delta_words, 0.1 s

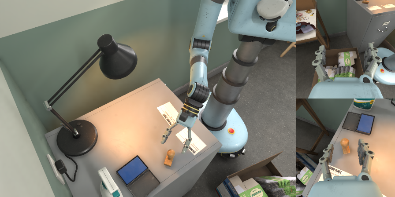R 136 795 375, -38 64 -67, -87 0 50, 70. L 779 807 344, -87 40 -29, -29 5 96, 104. Camera 876, 4 79 61, 100 -5 0

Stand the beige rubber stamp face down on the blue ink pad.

R left 8 down 16 near 17 close 8 L right 0
